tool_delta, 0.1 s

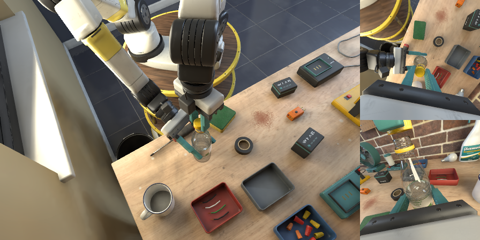R 11 663 291, 69 42 -59, -65 0 -76, 59. L -2 512 301, 0 100 0, 69 0 -72, 30. Camera 745, -9 85 52, 99 11 0

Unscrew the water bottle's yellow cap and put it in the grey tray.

R500500500500500500490 L503510493500500501471
